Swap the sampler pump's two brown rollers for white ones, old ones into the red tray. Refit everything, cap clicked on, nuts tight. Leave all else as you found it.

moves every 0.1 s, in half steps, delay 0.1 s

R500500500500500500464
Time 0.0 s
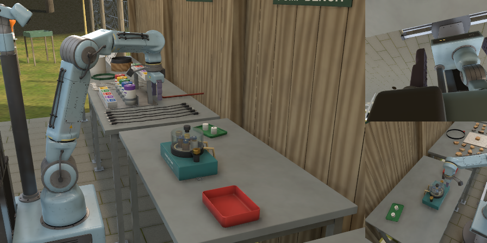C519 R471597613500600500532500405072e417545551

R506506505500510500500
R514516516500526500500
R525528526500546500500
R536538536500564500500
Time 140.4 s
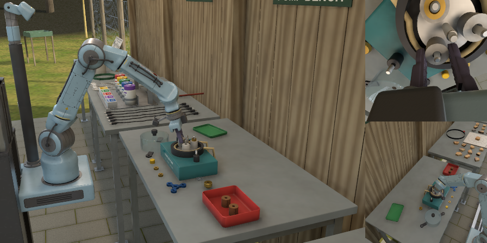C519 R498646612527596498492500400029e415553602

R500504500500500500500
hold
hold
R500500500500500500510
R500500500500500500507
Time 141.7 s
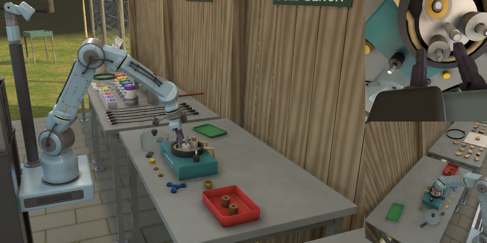C519 R498644613528596498492500400036e414553602

R479458489501498507500
R467480481501496512500
R454510472502494514500
R440538463500494518500e487498478
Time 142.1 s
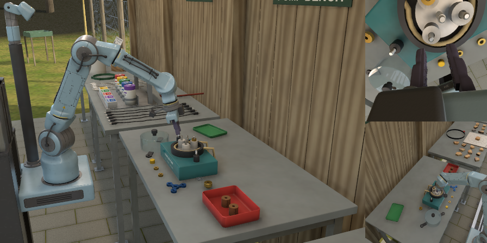C519 R494636610523597498493500400027e409550602

R437558461499494520500
R438568462502494519500
R443574467502494519500
R448576470499494515500
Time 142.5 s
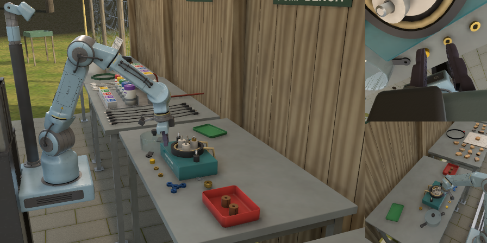C519 R481647602510600500498500400027e407550597

R462568479499496511500
R476552486501498507500
R488534492500498504500
R496514498
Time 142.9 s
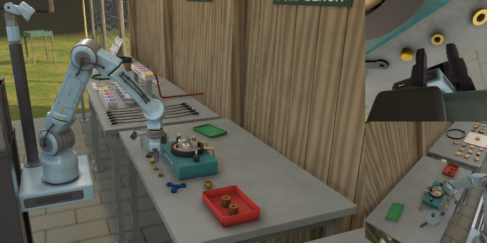C519 R472662597501600501501501400027e412553593

hold
hold
hold
R502506496
R503514495
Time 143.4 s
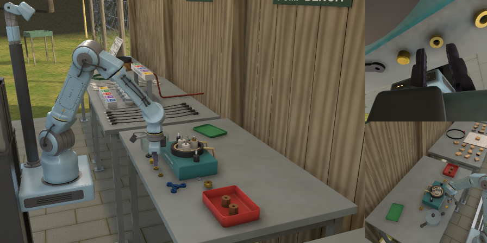C519 R471663597500600500501500400027e413554593

R503520495
R501522498
R500520500
R500516500499500502494
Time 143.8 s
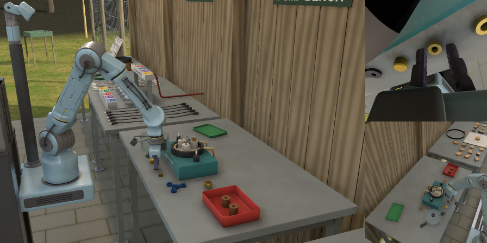C519 R472667596500600500501500400027e416556592

R499510497
R501504494
hold
R499500497
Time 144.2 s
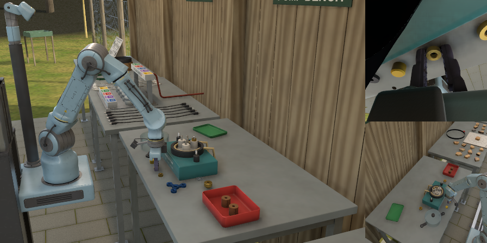C519 R472670596500600500502500400021e418557592

hold
R500500500500502500490
hold
hold
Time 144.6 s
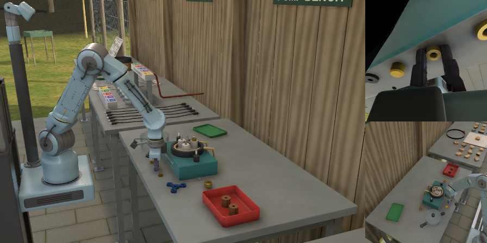C519 R472670595500600500501500400020e418557591

hold
hold
hold
R502478501
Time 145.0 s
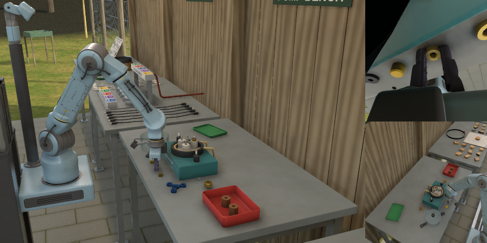C519 R472670595500600500501500400019e418557591

R505454503
R519430512
R534418521
R547414530
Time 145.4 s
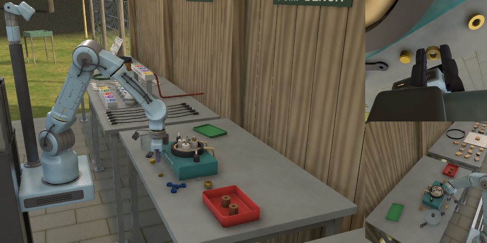C519 R475658597500600500501500400019e413554593

R557420533
R564430537e519506507
R567436540e529512505
R563450539
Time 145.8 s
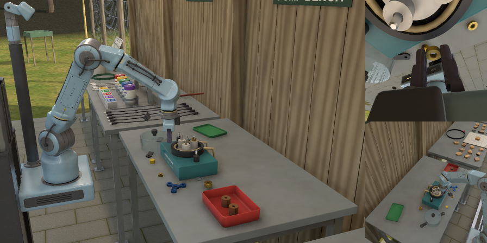C519 R487641604499600500501500400019e413553597

R555470534501498498500
R537494521
R520510510
R507512504
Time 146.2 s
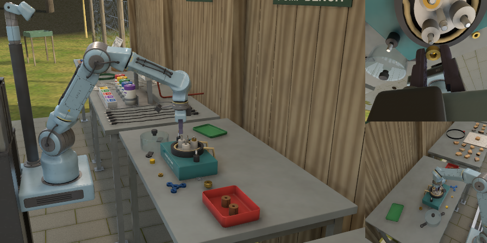C519 R497636610500600500501500400019e420556599

hold
hold
hold
R500510500
R500520500
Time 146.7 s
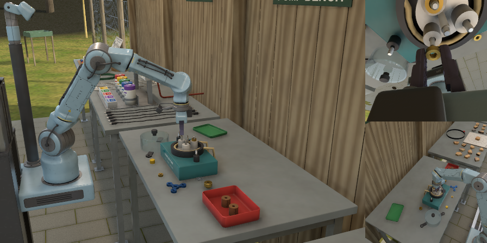C519 R498637611500600500501500400019e421557599

R500524500
R500524500
R500520500
R500514500
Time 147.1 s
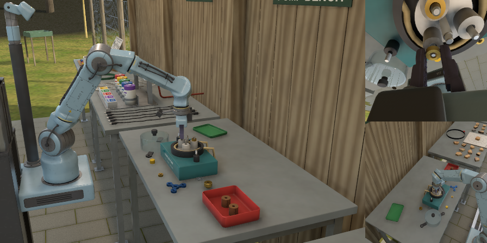C519 R498642611500600500501500400019e423558598

R500508500
hold
hold
R500500500500500500510
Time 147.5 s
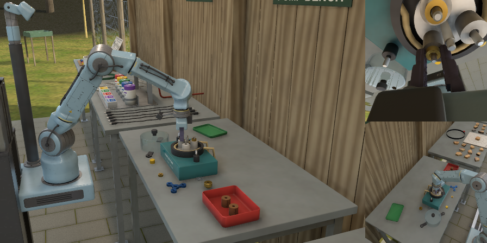C519 R498644611500600500501500400019e424559598

R500500500500500500507
hold
hold
hold
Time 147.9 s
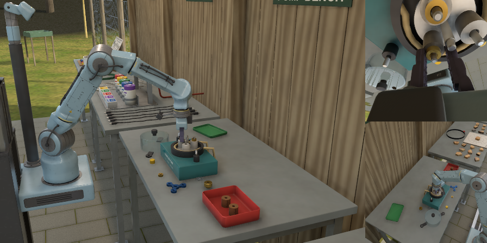C519 R498644611500600500501500400026e424559598

R499498502
R500494504
R498480504
R496464498
R488458483
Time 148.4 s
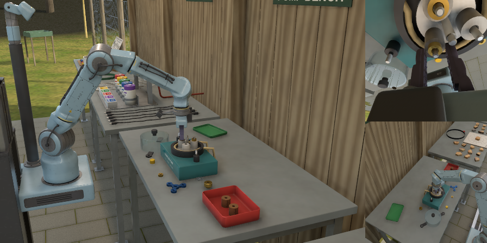C519 R497641611500600500501500400026e423558599

R479466470
R465486449
R454506435
R449526428499498502500
